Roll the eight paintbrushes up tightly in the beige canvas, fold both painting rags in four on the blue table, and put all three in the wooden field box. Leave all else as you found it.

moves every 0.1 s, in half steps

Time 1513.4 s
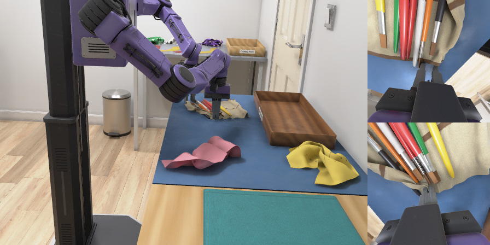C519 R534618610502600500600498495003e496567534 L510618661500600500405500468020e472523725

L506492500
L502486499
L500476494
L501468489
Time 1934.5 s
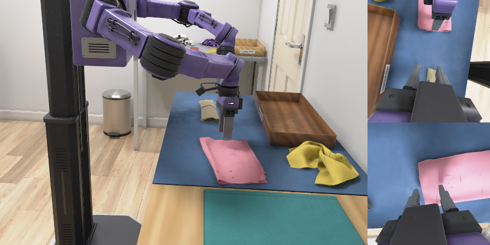C519 R537611548500600497512497401050e488537484 L539589595498588453400500504039e504527695

hold
R500504500
R503512500502502499500
R503520500
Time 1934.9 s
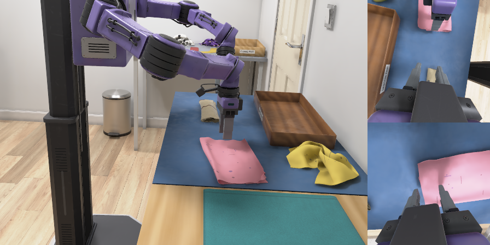C519 R537612548501600497511497401050e488537484 L539589595498588453400500504039e504527695

R503524500500502500500
R501528502500502500500
R501528502
R501524502500502500500
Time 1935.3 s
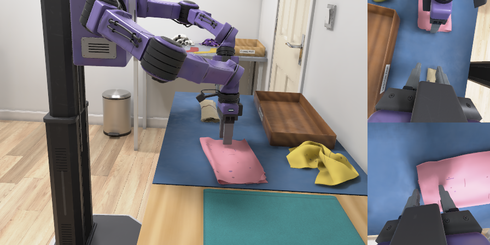C519 R537617548501600497510497401050e488539485 L539589595498588453400500504039e504527695

R501520502
hold
hold
hold
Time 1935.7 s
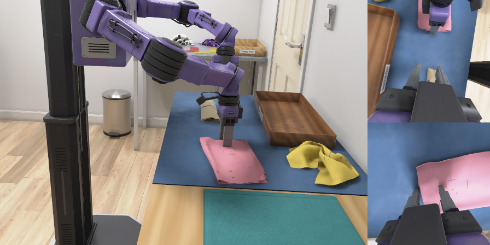C519 R538619548501600497510497401050e489540486 L539589595498588453400500504039e504527695

R500502497500500500496
hold
R500502494500500500496
R500502494
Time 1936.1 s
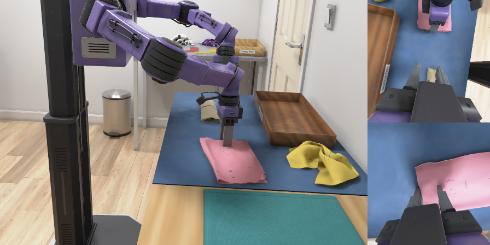C519 R538619548501600497510497401042e489540485 L539589595498588453400500504039e504527695

R500502494499500498496
R500502494
R499502493497500500496
R501502492
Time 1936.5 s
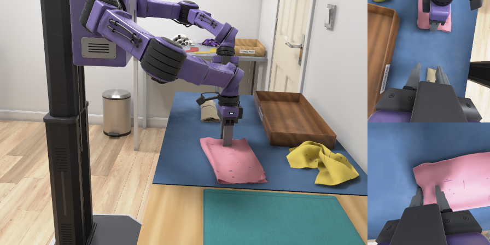C519 R538619547501600496510496401034e488540485 L539589595498588453400500504039e504527695

R499502493498500501496
R500502494497500500500
R500502494497500500496
R502502493497500500500
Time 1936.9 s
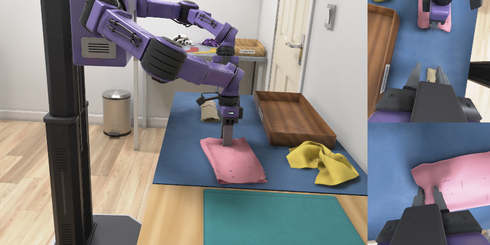C519 R538619546501600495510495401026e488539485 L539589595498588453400500504039e504527695

R501502492494500500496
R501504492492500499500 L500500500
R501504492492500499496
R501504492
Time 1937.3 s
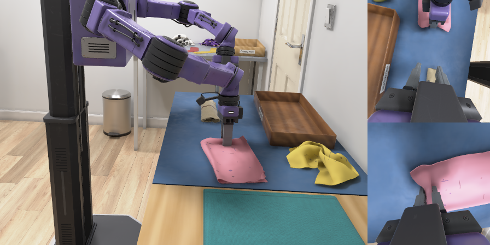C519 R538619546502600491510491401019e489539486 L539589595498588453400500504039e504527695

R501504492494500500496
hold
R500504494497500500496
hold
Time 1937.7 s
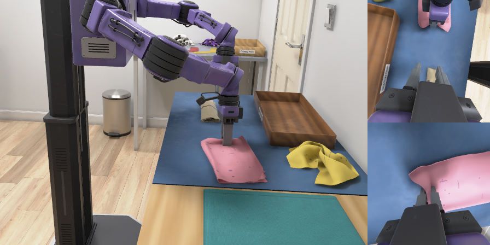C519 R538619545502599490510490401014e490539486 L539589595498588453400500504039e504527695

R500504497500500500496
hold
R500504497500500500497
R499504498500500500497
R499504498498500501505e498508501
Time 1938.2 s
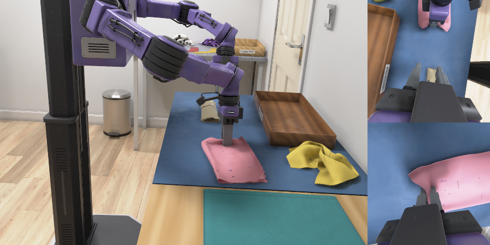C519 R538619545502599490510490401013e489539486 L539589595498588453400500504039e504527695

hold
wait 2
R500504500
hold
hold
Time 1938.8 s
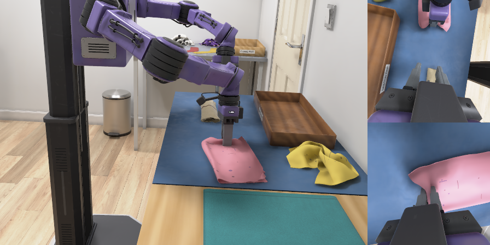C519 R538619545501599489510489401012e489540486 L539589595498588453400500504039e504527695

R500496497502502499500
R500488497
R500478494503500500500
R500470494503500500505
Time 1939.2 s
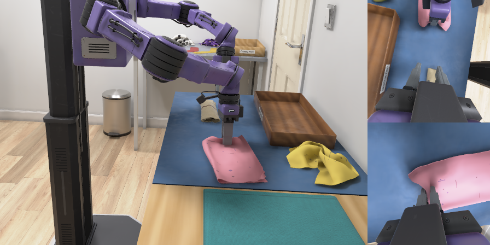C519 R538616544502600490509490401011e489539485 L539589595498588453400500504039e504527695

R499464493503500500500
R499464493503500500505
R500468494503500500500
R500474494503500500505
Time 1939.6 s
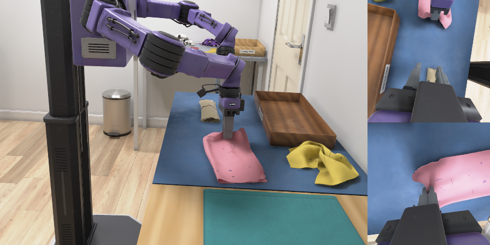C519 R538611543502600492509492401005e487536483 L539589595498588453400500504039e504527695

hold
hold
R500498500
hold
